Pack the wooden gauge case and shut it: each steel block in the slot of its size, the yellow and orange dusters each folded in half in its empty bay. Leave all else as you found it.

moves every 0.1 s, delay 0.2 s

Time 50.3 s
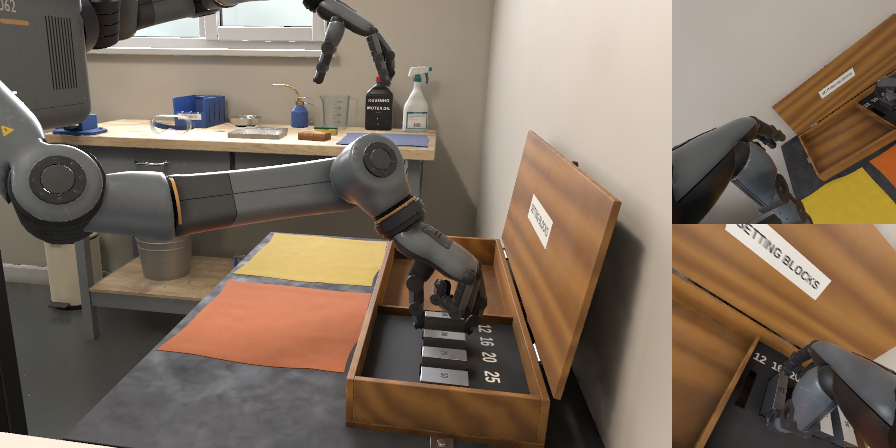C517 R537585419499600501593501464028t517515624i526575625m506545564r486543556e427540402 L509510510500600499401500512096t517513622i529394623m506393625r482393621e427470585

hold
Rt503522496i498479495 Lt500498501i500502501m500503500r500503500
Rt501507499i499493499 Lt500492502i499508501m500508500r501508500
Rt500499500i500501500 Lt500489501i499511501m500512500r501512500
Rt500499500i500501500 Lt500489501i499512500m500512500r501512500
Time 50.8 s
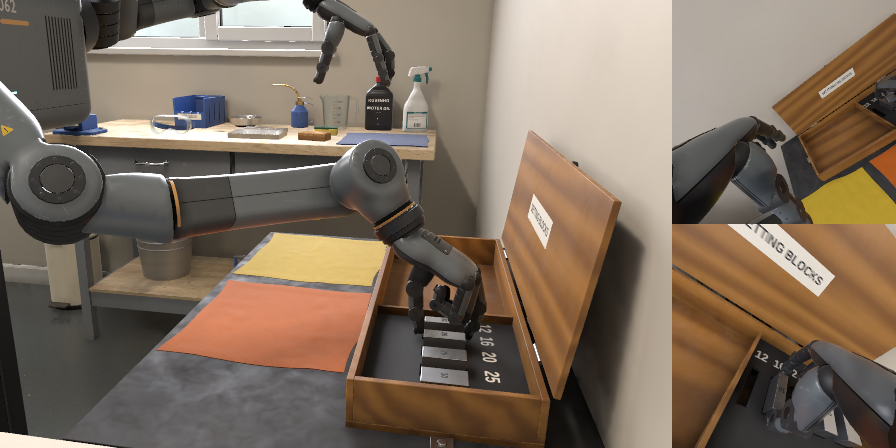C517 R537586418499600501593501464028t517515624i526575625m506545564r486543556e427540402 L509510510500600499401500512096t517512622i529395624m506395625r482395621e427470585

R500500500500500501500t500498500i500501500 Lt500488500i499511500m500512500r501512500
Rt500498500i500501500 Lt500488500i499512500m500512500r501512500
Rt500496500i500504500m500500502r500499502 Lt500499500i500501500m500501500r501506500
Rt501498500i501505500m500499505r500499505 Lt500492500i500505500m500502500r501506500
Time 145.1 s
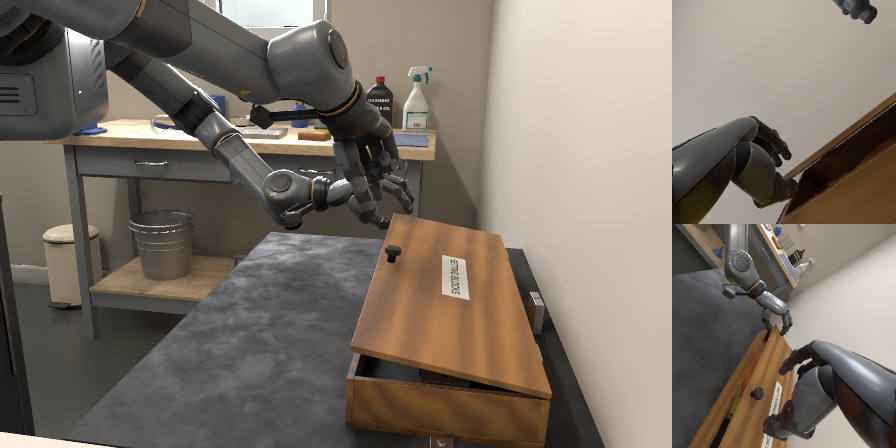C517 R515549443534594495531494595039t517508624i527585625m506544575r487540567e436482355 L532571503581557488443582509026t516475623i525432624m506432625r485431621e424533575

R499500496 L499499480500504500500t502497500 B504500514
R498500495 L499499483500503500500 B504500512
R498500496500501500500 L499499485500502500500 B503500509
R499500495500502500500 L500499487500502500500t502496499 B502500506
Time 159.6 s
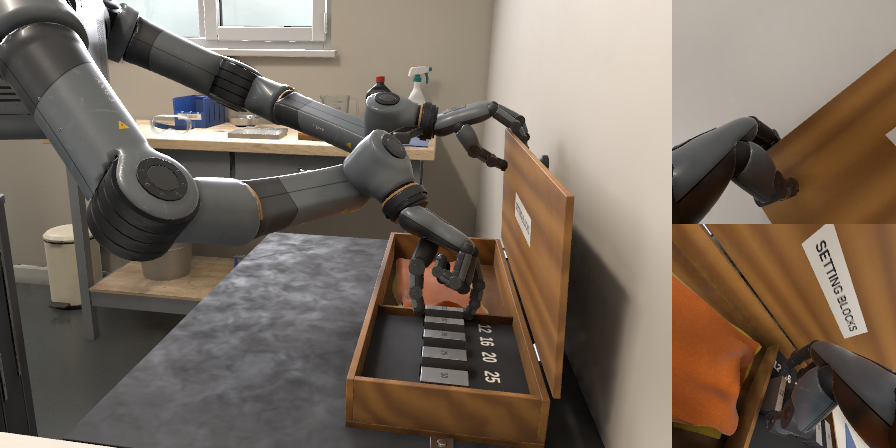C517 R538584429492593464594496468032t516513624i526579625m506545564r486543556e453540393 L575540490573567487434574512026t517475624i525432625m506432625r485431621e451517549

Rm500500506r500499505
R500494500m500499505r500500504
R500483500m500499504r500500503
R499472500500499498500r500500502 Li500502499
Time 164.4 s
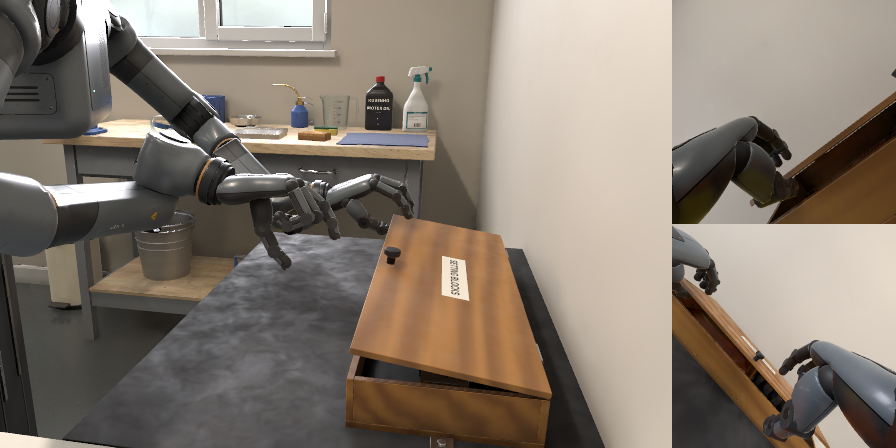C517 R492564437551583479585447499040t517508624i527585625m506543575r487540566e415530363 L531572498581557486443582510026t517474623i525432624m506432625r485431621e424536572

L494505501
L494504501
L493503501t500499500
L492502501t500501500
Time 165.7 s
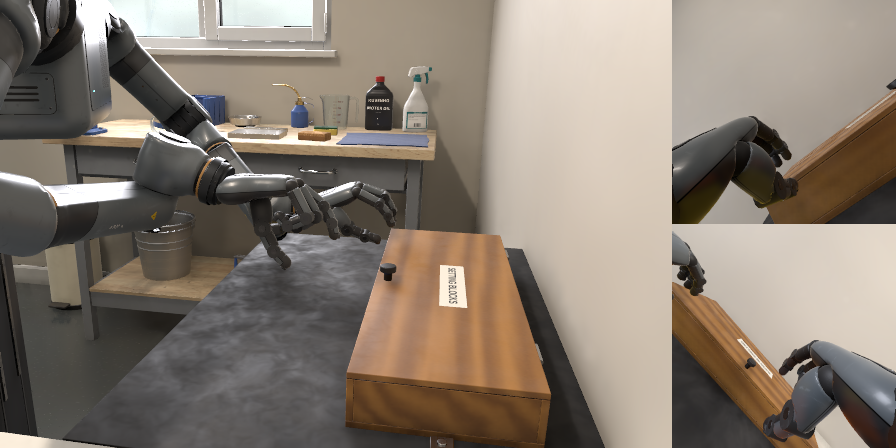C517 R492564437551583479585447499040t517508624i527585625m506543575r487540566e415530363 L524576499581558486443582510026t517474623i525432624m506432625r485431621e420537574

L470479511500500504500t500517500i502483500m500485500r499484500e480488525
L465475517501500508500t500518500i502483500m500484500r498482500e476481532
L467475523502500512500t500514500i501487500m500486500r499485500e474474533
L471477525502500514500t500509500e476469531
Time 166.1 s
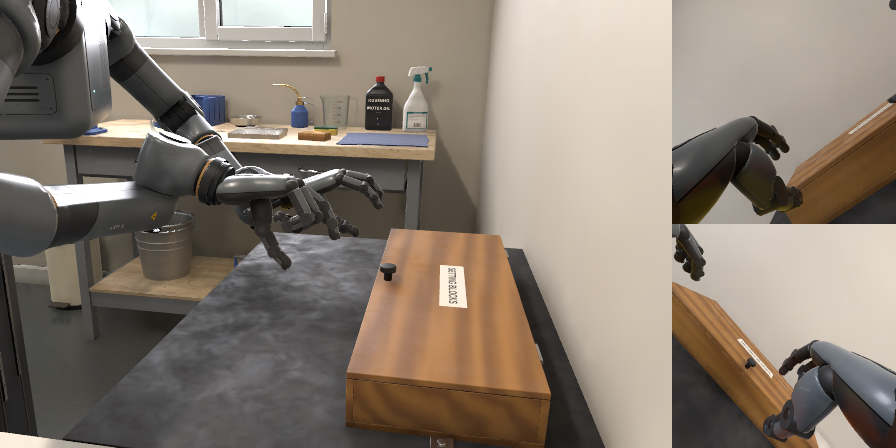C517 R492564437551583479585447499040t517508624i527585625m506543575r487540566e415530363 L514569503578561486440579510057t517490624i527416625m506417625r484417621e414535580

L478481521502500513500
L484487515502500510500i500499500
L492493507
hold
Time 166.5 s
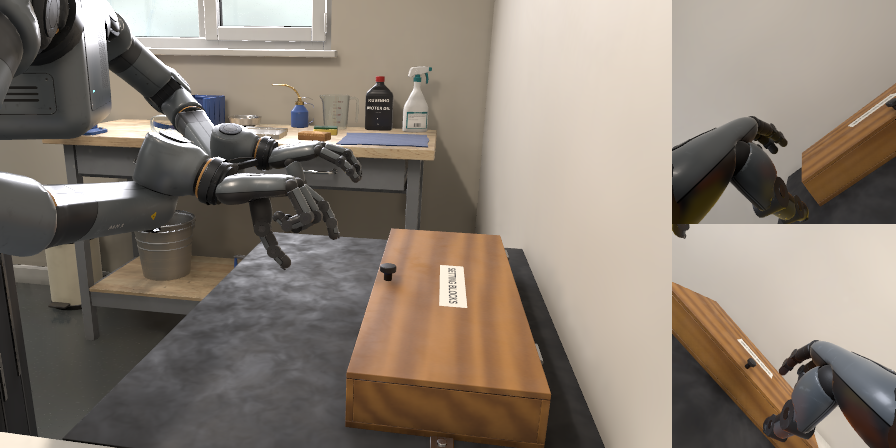C517 R492564437551583479585447499040t517508624i527585625m506543575r487540566e415530363 L502561512565575488426566513080t516502624i528406625m506405625r483405621e404523593

L500500500
hold
hold
hold
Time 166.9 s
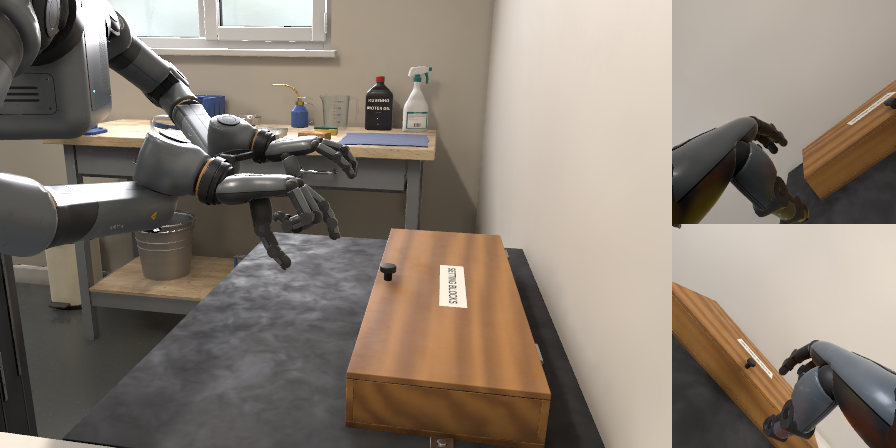C517 R492564437551583479585447499040t517508624i527585625m506543575r487540566e415530363 L500559513563576489425564513080t516502624i528405625m506405625r483405621e403520595

hold
hold
hold
hold
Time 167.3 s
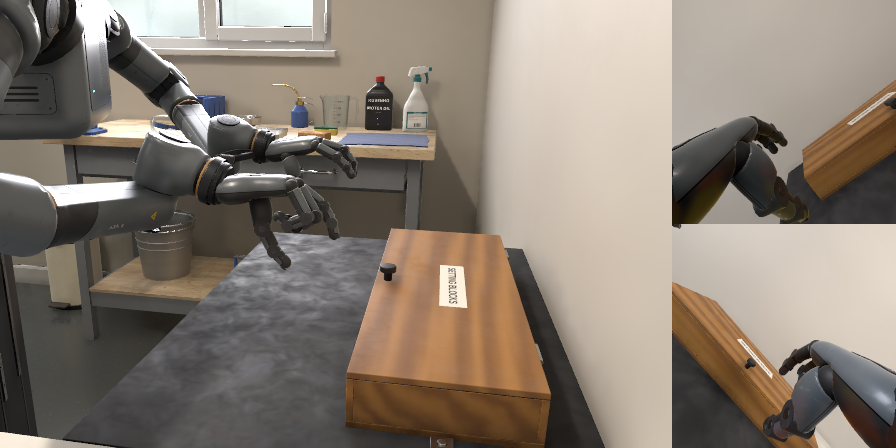C517 R492564437551583479585447499040t517508624i527585625m506543575r487540566e415530363 L500559513564576489425565513080t516502624i528405625m506405625r483405621e403520595

hold
hold
hold
hold
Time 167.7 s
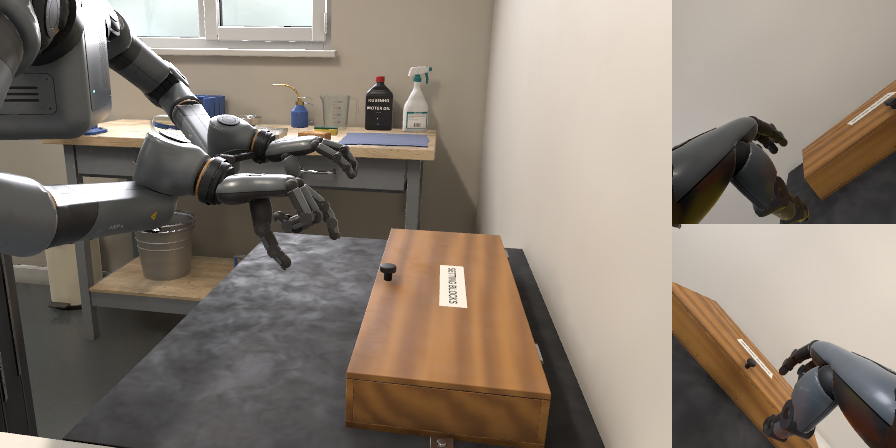C517 R492564437551583479585447499040t517508624i527585625m506543575r487540566e415530363 L500560513564576489425565513080t516502624i528405625m506405625r483405621e403520595

done
